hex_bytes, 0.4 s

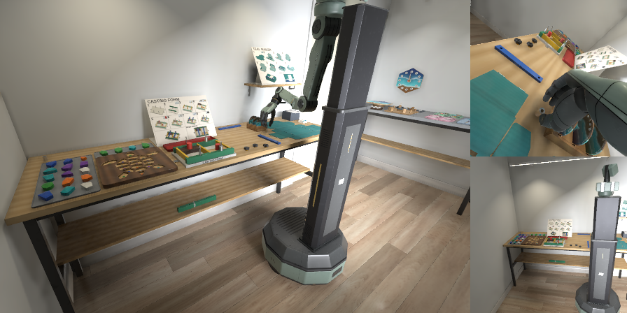R 250 431 1619, -4 100 -3, -79 -5 -61, 30, tips 19 32 148, 31 80 150, 8 81 150, -14 49 80. Base. Camera 488, 1 39 92, 100 -1 0

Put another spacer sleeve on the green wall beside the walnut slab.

7FB7F78FF80B7F880ED1B7FE8438008007C68008007B27FD800800800800800800
